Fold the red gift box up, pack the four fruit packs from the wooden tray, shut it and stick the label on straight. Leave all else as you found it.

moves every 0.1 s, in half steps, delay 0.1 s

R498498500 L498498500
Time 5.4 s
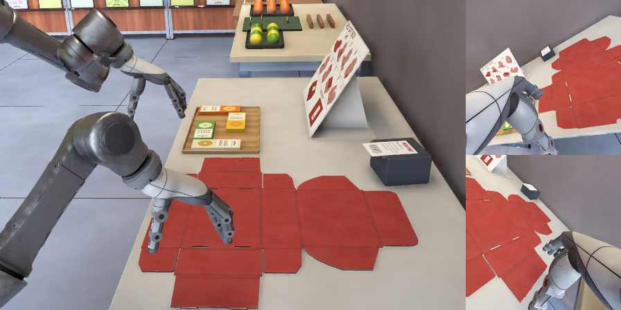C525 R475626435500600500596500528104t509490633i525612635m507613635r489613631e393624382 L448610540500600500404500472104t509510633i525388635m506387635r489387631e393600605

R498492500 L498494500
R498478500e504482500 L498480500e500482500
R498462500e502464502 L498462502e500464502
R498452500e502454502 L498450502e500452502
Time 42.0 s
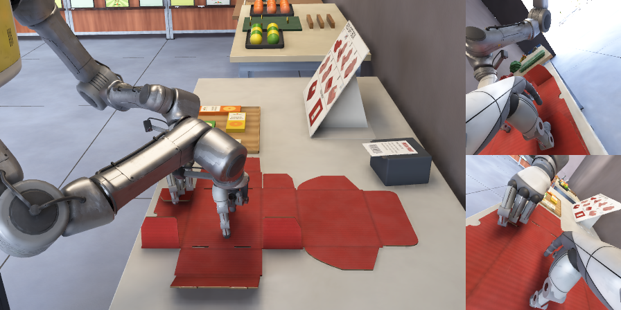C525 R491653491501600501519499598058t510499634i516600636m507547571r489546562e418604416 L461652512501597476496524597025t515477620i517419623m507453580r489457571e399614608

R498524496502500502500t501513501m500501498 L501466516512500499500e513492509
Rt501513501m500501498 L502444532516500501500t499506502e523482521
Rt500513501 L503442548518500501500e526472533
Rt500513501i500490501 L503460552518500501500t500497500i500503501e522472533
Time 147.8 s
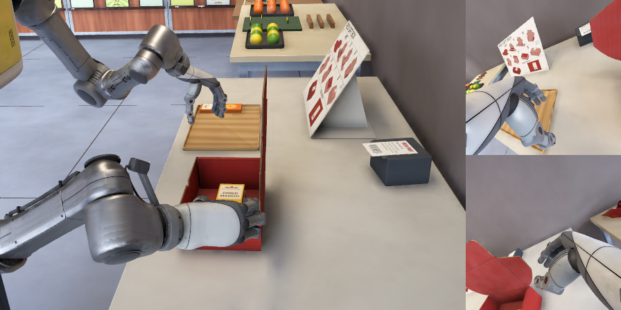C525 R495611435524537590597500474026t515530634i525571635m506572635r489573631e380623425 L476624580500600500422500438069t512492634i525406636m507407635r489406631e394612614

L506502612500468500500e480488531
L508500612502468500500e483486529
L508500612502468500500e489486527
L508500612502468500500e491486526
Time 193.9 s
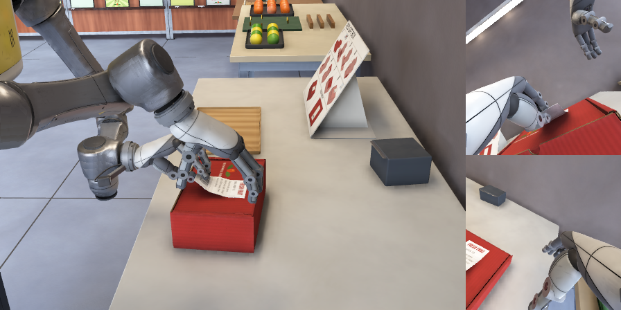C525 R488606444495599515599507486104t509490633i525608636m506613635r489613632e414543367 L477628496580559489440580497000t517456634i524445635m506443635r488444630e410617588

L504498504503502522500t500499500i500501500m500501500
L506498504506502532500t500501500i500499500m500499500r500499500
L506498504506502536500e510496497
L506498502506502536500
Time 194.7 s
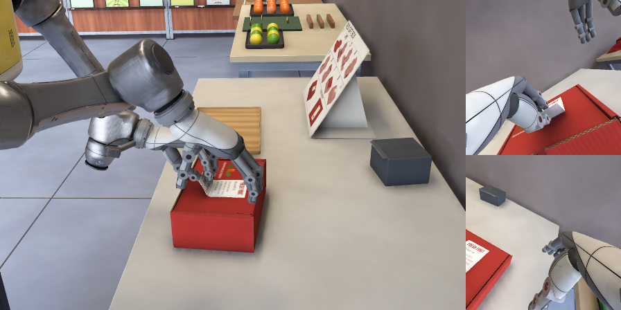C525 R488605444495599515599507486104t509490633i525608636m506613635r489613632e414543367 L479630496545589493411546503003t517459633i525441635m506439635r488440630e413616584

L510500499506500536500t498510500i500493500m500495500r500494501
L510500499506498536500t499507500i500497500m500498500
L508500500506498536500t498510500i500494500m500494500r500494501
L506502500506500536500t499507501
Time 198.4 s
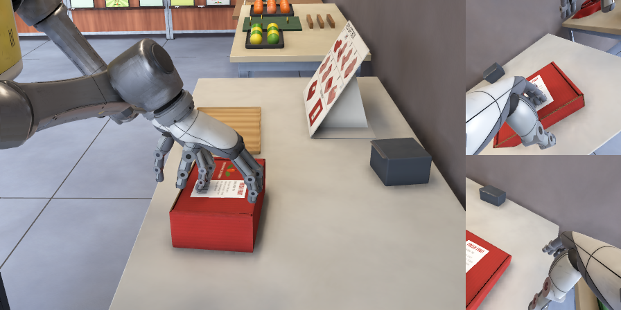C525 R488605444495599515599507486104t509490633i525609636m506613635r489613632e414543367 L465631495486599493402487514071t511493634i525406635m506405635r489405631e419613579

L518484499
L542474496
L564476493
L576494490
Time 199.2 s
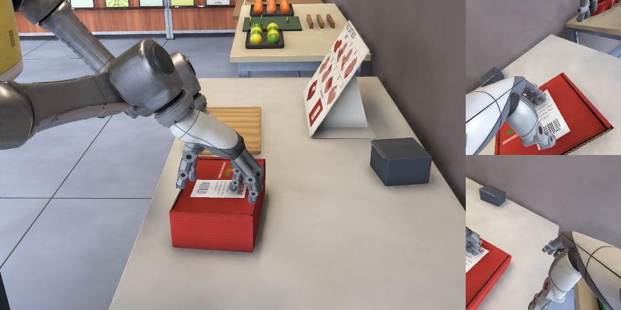C525 R488605444495599515599507486104t509490633i525609636m506613635r489613632e414543367 L485630492484599494402485515069t511493634i525406635m506409635r489405631e429607573

L498508502m500494501
L498508502m501493501
Lm501492501
L498508502i500499500m501490501
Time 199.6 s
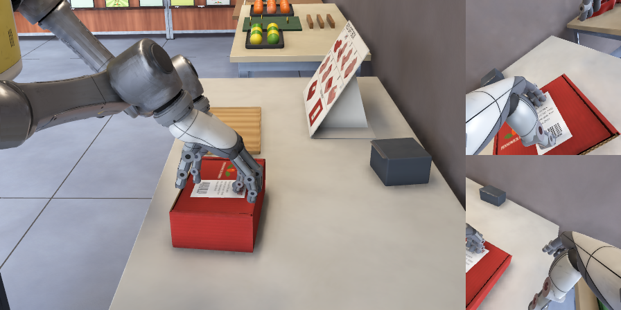C525 R488605444495599515599507486104t509490633i525610636m506613635r489613632e414543367 L486630492486599494402487514068t511493634i525407635m507410634r489405631e429607574

Lm500490502
Li500498501m500489502
L498494504m500488502e508494506
L498472508
L501454518m500491501
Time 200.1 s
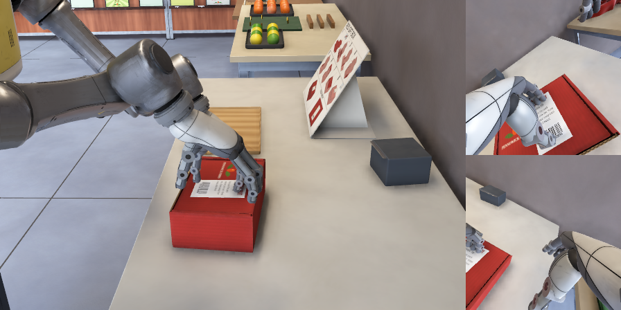C525 R488606444495599515599507486104t509490633i525610636m506613635r489613632e414543367 L486627493485599494402487515075t511493634i525404636m507398636r489405631e430606574

L504446532498500498500m500502500
L507452552498500496500i500501499m500506499
L514460573498500496500m500507499
L521468587498500494500
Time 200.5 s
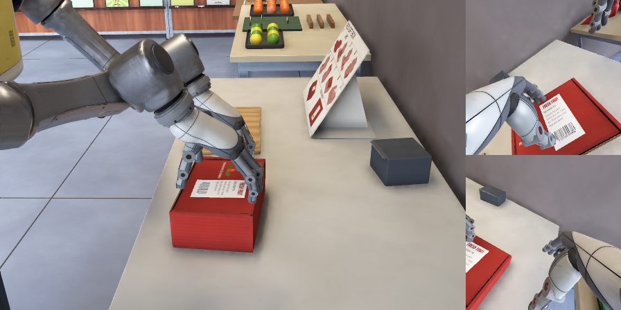C525 R488605444495599515599507486104t509490633i525610636m506613635r489613632e414543367 L488618505488599492402489515072t511493634i525406635m507404635r489405631e431604581

L523472595496500494500e490486579
L523472597496500494500
L523472599496500494500
L523472597496500494500
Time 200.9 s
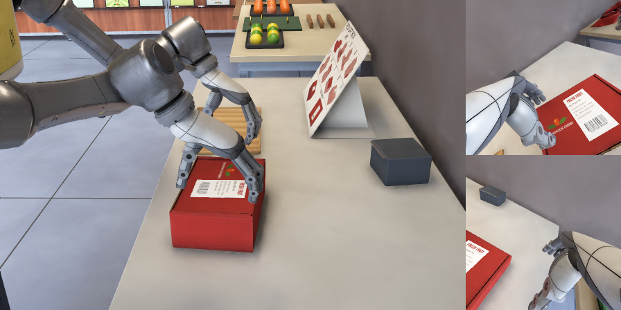C525 R488605444495599515599507486104t509490633i525610636m506613635r489613632e414543367 L493613522492599489401494515071t511493634i525406635m507405635r489405631e428602597

L523474597498500492500
L523474599498500492500
L523474599498500494500
L518478577498500496500
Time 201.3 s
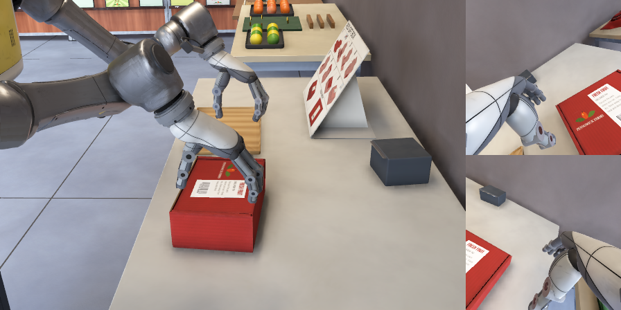C525 R488605444495599515599507486104t509490633i525610636m506613635r489613632e414543367 L498608541497599487401499515071t511493634i525406635m507405635r489405631e423598612

L508488540
hold
L498498498500500498500
hold
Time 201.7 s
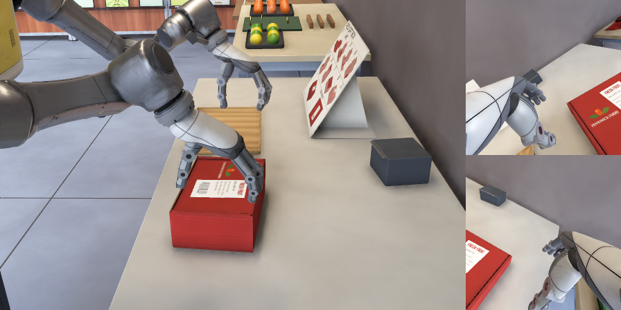C525 R488605444495599515599507486104t509490633i525610636m506613635r489613632e414543367 L500607546498599487401500515071t511493634i525406635m507405635r489405631e421597615

hold
hold
hold
hold
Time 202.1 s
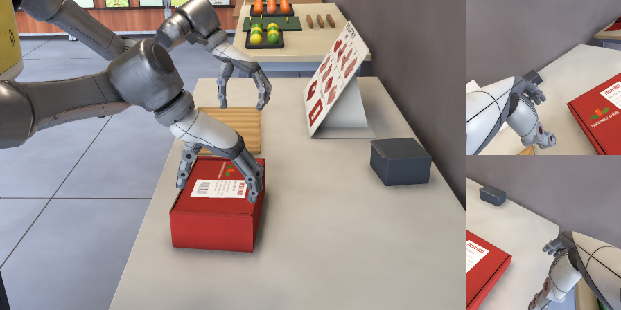C525 R488605444495599515599507486104t509490633i525610636m506613635r489613632e414543367 L500607546498599486401500515071t511493634i525406635m507405635r489405631e421597615

hold
hold
hold
hold
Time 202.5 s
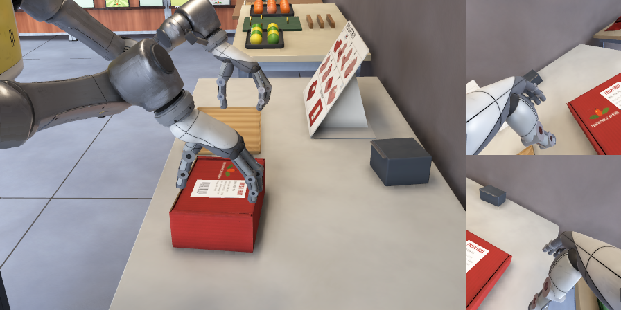C525 R488605444495599515599507486104t509490633i525610636m506613635r489613632e414543367 L500607546498599486401500515071t511493634i525406635m507405635r489405631e421597615

hold
hold
hold
hold
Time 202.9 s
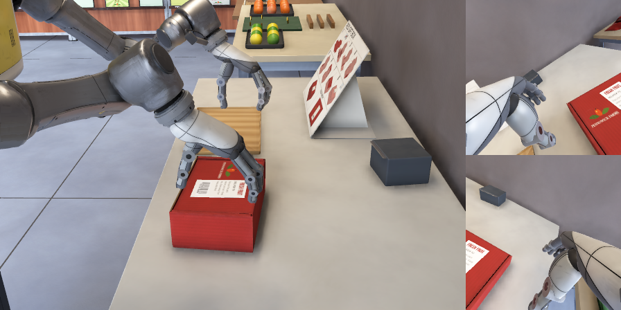C525 R488605444495599515599507486104t509490633i525610636m506613635r489613632e414543367 L500607546498599486401500515071t511493634i525406635m507405635r489405631e421597615

done
